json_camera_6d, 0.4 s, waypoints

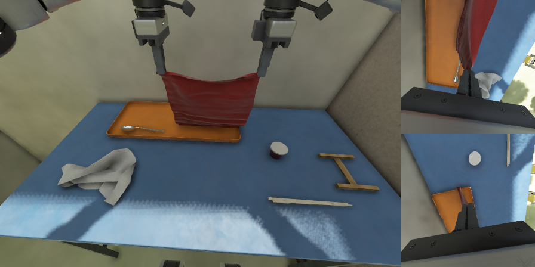R 168 -172 416, 0 70 71, -6 71 -70, 2. L -111 -183 428, 0 71 71, -6 71 -71, 2. Base. Camera 465, 0 -70 -71
{"right": {"position": [0.168, -0.172, 0.416], "rotation": [0.998, 0.040, -0.040, -0.057, 0.709, -0.703], "gripper": 0.002}, "left": {"position": [-0.111, -0.183, 0.428], "rotation": [0.998, 0.043, -0.039, -0.058, 0.707, -0.705], "gripper": 0.002}, "base": [0.000, 0.000, 0.000]}

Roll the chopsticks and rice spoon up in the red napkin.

{"right": {"position": [0.164, -0.078, 0.397], "rotation": [0.998, 0.044, -0.039, -0.058, 0.708, -0.704], "gripper": 0.000}, "left": {"position": [-0.116, -0.090, 0.408], "rotation": [0.998, 0.041, -0.038, -0.056, 0.708, -0.704], "gripper": 0.005}, "base": [0.000, 0.000, 0.000]}
